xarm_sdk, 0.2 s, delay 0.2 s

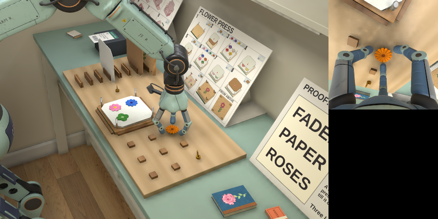R 565 -188 837, 0 1 -100, 100 8 0, 55, tips 0 -35 147, 31 18 147, -31 17 147. Base. Camera 161 -1090 1632, 31 75 -59, 93 -36 3
arm.set_servo_cartesian([564.7, -188.1, 837.4, 179.8, -0.5, 94.4])
arm.set_gripper_position(326)
arm.move_thumb(0.0, -35.1, 146.7)
arm.move_index(30.8, 17.5, 146.9)
arm.move_middle(-30.8, 17.3, 147.0)
base.move(0.0, 0.0, 0.0)

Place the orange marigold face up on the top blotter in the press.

arm.set_servo_cartesian([564.8, -188.3, 835.5, 179.7, -0.5, 94.4])
arm.set_gripper_position(289)
arm.move_thumb(0.0, -30.1, 146.7)
arm.move_index(25.8, 14.5, 146.9)
arm.move_middle(-25.8, 14.3, 147.0)
base.move(-0.3, -0.1, 0.0)
